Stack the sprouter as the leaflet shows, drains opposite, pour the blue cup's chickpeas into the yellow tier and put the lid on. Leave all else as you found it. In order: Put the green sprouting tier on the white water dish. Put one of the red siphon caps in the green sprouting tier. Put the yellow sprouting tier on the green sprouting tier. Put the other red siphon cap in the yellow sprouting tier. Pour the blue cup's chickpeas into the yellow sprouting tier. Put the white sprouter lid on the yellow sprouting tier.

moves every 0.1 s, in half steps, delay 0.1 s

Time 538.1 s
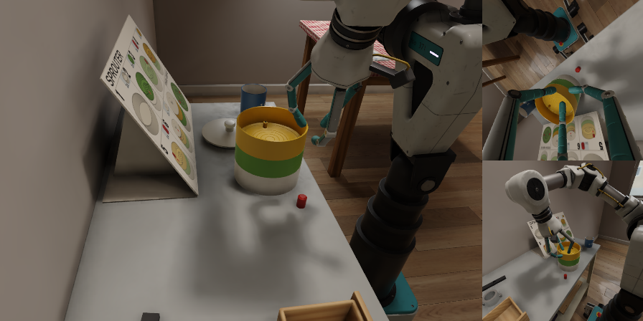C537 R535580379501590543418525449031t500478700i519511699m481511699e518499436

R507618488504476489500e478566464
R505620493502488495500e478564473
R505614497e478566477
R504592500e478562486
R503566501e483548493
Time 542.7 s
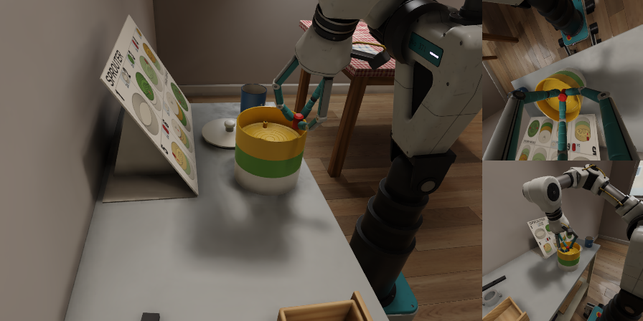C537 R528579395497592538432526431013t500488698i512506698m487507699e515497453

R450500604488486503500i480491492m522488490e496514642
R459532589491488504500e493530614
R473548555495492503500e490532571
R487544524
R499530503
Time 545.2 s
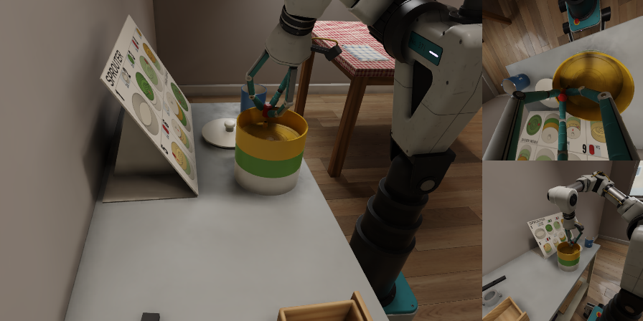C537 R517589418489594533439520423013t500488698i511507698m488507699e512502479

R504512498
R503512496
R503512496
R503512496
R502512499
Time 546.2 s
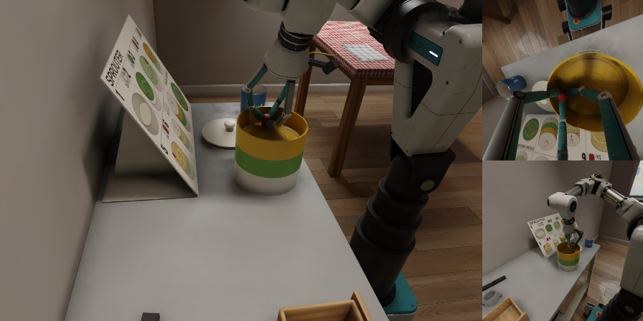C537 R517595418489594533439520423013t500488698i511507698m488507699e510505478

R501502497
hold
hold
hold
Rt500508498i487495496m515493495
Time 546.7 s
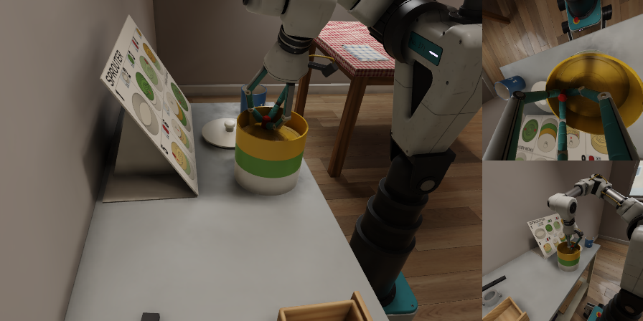C537 R517596417489594533439520423013t500488698i511507698m487507699e510505478

Rt500501499i498499499m503499499
Rt500499500i501500500m499500500
Rt500499500i501501500m499501500
Rt500499500i501501500m499501500
Rt500498500i502502500m499501500
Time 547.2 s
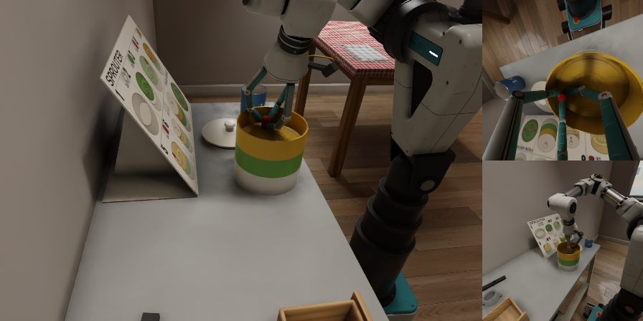C537 R517597417489594533439520423017t500486698i513508698m485508699e510505478

Rt500496500i503502500m498502500
hold
Rt500497500m499501500
Rt500497500
R504494498
R504480498
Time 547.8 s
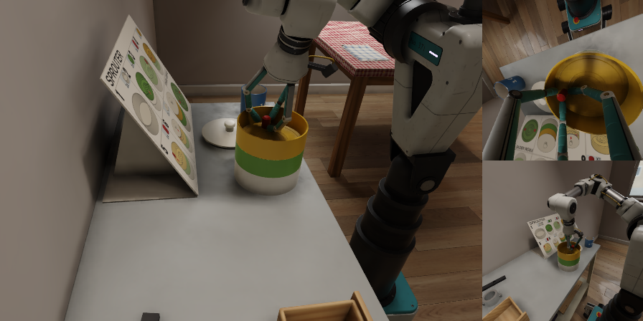C537 R517597417489594533439520423025t500482698i516510699m483510699e510505478

R502464499
R502452499
R502448499t500500501i502500501m499500500
R504454498t500499501e513480509
R503468496i502501501e511484504
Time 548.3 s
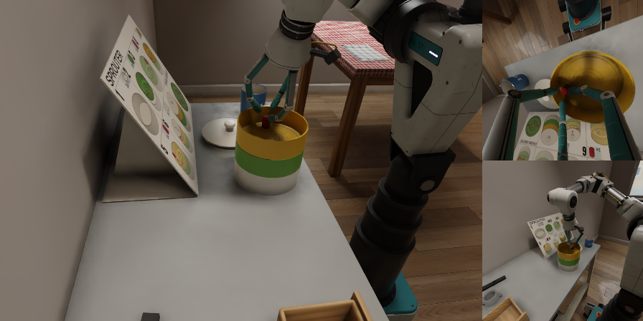C537 R517591418489594533439520423026t500480698i516510699m483510699e511502479

R501482497
hold
R502496499
Rt500499500
hold
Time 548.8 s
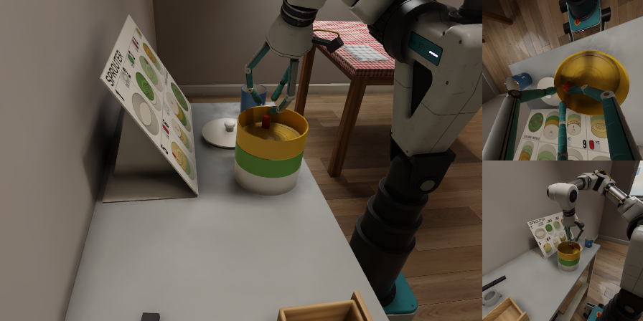C537 R517585418489594533439520423028t500480699i518511700m482510699e513500480

hold
R503474501500502500500t500496500i504502500m496503500
R502450508498508501500t500490500i509505500m491505500
R498438528492526502500t500486500i513507500m487508500
R494444547488544503500t500484500i515508500m485508500e528488582
R493466563486558503500t500483500i515509500m485509500e531498596
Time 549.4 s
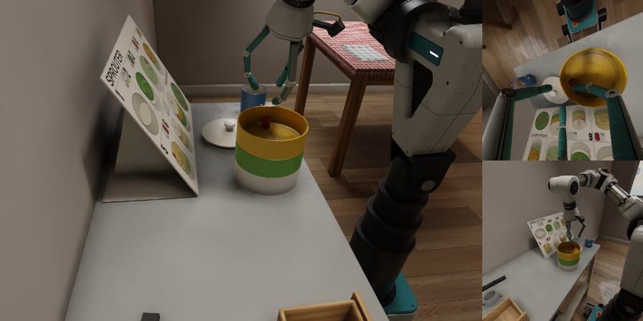C537 R517577420492595531432517429055t500466699i529517700m471517699e515498484

R493488568487562502500t500483500i515509500m485509500e530508599
R493504568488564499500t500484500i514508500m486508500
R493512568490564498500
R493516568492566497500
R493516568494566496500e534532588
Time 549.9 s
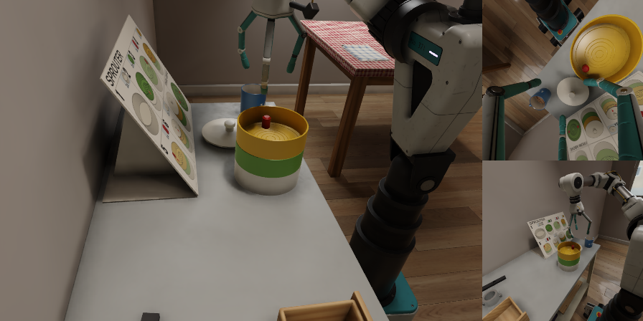C537 R515576436505597523406512468102t500442699i550528700m451529699e521500505

R493516568496564495500e537532585
R493516568497564495500e538532579
R493516568499564494500e539536577
R491518569501566493500e541536571
R491518569503564492500
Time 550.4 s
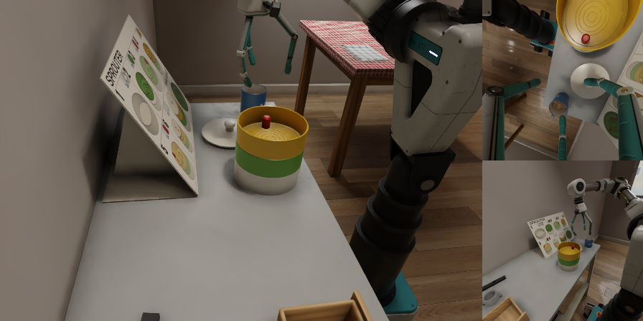C537 R514580449517598514402515512103t500442699i550529700m450529699e529507523

R493516568505564491500
R493516568506564488500
R493518568507564488500
R493518568509564487500e538534546
R493518568511562486500e538530542
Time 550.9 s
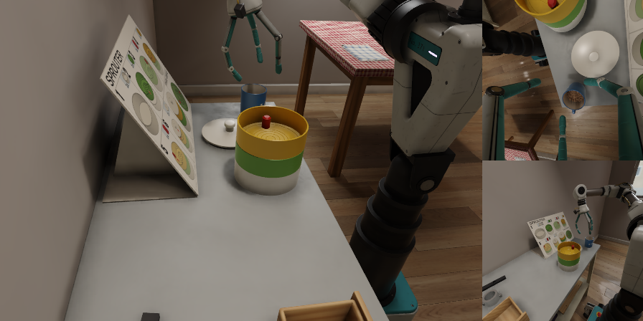C537 R513585466531595504425522563103t500442699i550529700m450529699e538516537

R492522566511560486500e535528536
R494528561513554485500
R495534545510542488500
R498536528507526492500
R500526513505514497500
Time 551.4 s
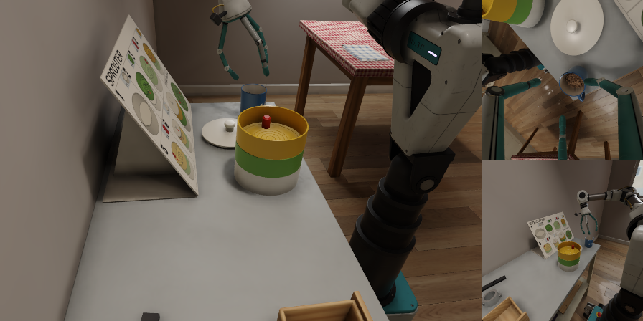C537 R511591479541591496460522589103t500442699i550529700m450529699e545522544

hold
hold
R503498496500500500500
hold
hold
hold
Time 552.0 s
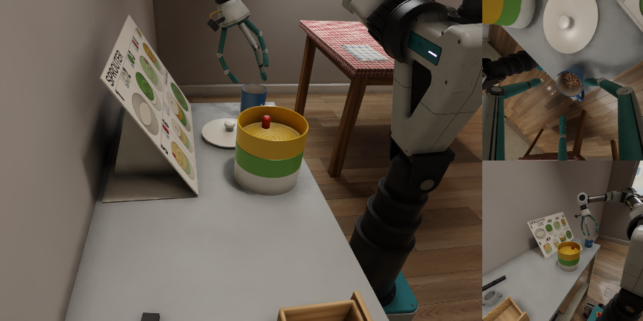C537 R511594480542591495464521591103t500442699i550529700m450529699e545524545

hold
hold
hold
R503498496
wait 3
R503518496t500501500i499500500m501499500
R500540496m501500500
R499560494m501500500
R500568496m499500500e488540503
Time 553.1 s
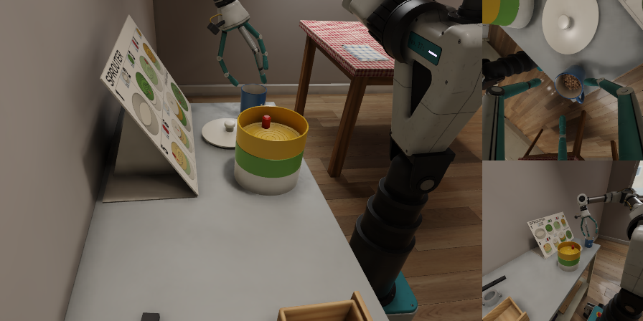C537 R511597480542590496464521591102t500442699i550529700m450529699e544525545

R503564496m499500500
R504552498
R501530497
R501512497
hold
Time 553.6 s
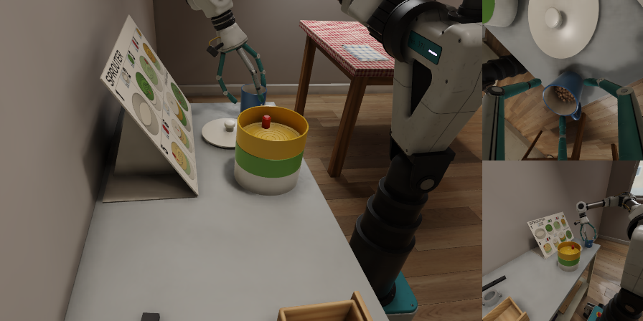C537 R511610480542590496464522591102t500442699i550529700m450529699e542531545

hold
Rt500503500i498499500m503499500
Rt500509500i493496500m508496500
Rt500512500i490494500m511494500
Rt500512500i490494500m510494500
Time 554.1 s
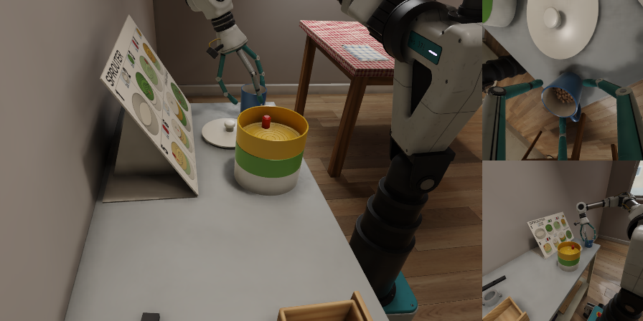C537 R511610480542591496464521591095t500446699i547527700m453527699e542531545

Rt500512500i490494500m510494500
Rt500511500i490494500m500499500
Rt500506499i491495499m510494499
Rt500514497i481489496m522487496
R504494498t500521495i472483492m532481492
R504472498m531482492
